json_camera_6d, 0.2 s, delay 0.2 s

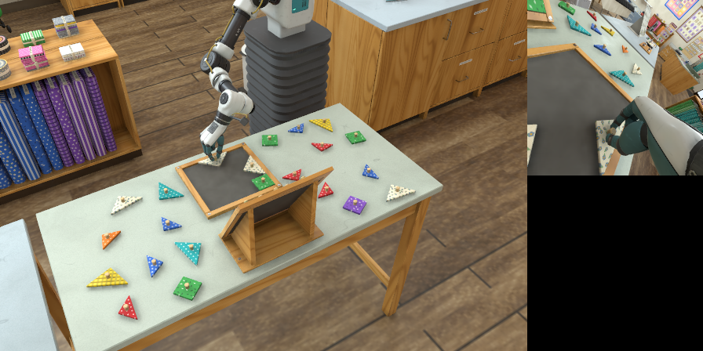R -183 -72 1780, 2 74 67, -77 44 -46, 1, tips 16 35 125, 16 59 126, 7 44 66, -10 41 59, -22 40 53. Base. Camera 1182, -2 -74 -68
{"arm": {"position": [-0.183, -0.072, 1.780], "rotation": [0.633, 0.511, -0.581, -0.774, 0.439, -0.456], "gripper": 0.001, "thumb": [0.016, 0.035, 0.125], "index": [0.016, 0.059, 0.126], "middle": [0.007, 0.044, 0.066], "ring": [-0.010, 0.041, 0.059], "little": [-0.022, 0.040, 0.053]}, "base": [0.000, 0.000, 0.000]}

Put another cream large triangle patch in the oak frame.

{"arm": {"position": [-0.184, -0.074, 1.780], "rotation": [0.632, 0.514, -0.581, -0.775, 0.441, -0.453], "gripper": 0.007, "thumb": [0.016, 0.031, 0.125], "index": [0.015, 0.064, 0.126], "middle": [0.007, 0.044, 0.066], "ring": [-0.010, 0.041, 0.060], "little": [-0.021, 0.040, 0.054]}, "base": [0.000, 0.000, 0.000]}
